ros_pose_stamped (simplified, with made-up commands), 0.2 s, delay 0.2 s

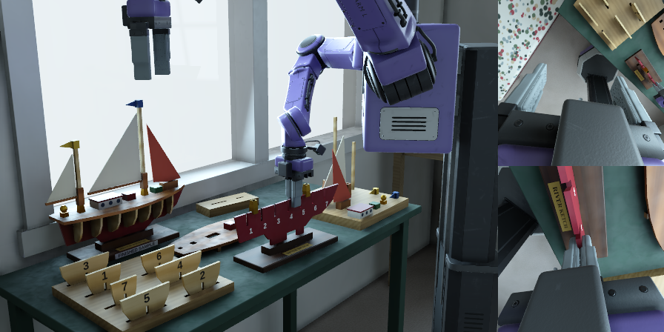R 301 -170 134, 0 0 -100, 81 -58 0, 5. L 507 296 519, 0 0 -100, 0 -100 0, 94. Base. Camera 149 1297 598, 18 -95 -24, -98 -18 -2
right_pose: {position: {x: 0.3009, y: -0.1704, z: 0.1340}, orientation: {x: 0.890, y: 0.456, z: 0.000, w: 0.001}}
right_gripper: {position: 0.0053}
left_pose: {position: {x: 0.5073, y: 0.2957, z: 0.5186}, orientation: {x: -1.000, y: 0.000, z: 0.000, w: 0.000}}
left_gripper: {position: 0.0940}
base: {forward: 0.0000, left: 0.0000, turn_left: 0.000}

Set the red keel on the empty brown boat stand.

right_pose: {position: {x: 0.3008, y: -0.1704, z: 0.1296}, orientation: {x: 0.890, y: 0.456, z: 0.000, w: 0.000}}
right_gripper: {position: 0.0000}
left_pose: {position: {x: 0.5073, y: 0.2958, z: 0.5185}, orientation: {x: -1.000, y: 0.000, z: 0.000, w: 0.000}}
base: {forward: -0.0001, left: 0.0000, turn_left: 0.000}
